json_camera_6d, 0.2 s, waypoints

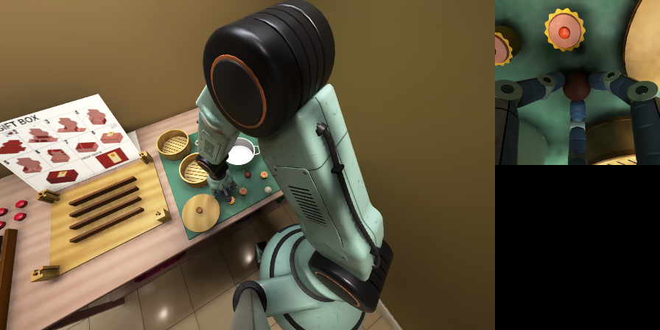R -103 101 709, 0 48 87, -100 -7 4, 29, tips 0 -24 146, 19 11 147, -19 11 146. Base. Camera 705, 0 -49 -87
{"arm": {"position": [-0.103, 0.101, 0.709], "rotation": [-0.085, 0.872, -0.482, -0.996, -0.073, 0.043], "gripper": 0.029, "thumb": [0.000, -0.024, 0.146], "index": [0.019, 0.011, 0.147], "middle": [-0.019, 0.011, 0.146]}, "base": [0.000, 0.000, 0.000]}

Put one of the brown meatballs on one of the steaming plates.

{"arm": {"position": [-0.103, 0.104, 0.714], "rotation": [-0.084, 0.873, -0.481, -0.996, -0.073, 0.042], "gripper": 0.013, "thumb": [0.000, -0.019, 0.146], "index": [0.018, 0.011, 0.147], "middle": [-0.020, 0.011, 0.146]}, "base": [0.000, 0.000, 0.000]}
